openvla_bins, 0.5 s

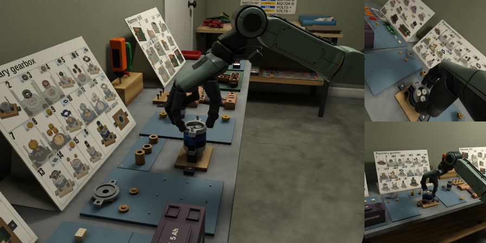R 30 2 817, 1 91 41, -99 6 -12, 49, tips 20 20 149, 30 88 150, 8 88 150, -13 51 67. Camera 437, 0 -91 -42

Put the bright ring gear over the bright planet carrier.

127 133 131 128 128 128 75 127 126 128 128 128 128 128 129 128 128 128 128
